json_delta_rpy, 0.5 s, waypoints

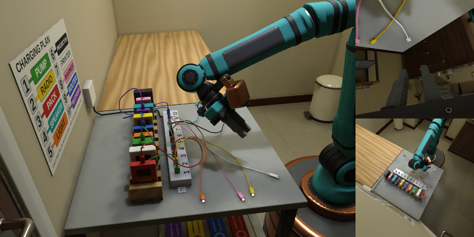R 528 117 925, -63 51 -59, -63 -78 0, 22. Base. Camera 774 773 1399, -6 -85 -53, -99 10 -4

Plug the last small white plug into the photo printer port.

{"arm": {"position": {"x": -55.7, "y": 59.8, "z": -84.6}, "rotation": {"roll": -0.1, "pitch": 0.0, "yaw": 1.7}}, "base": {"forward": -0.1, "left": 0.0, "turn_left": 0.0}}
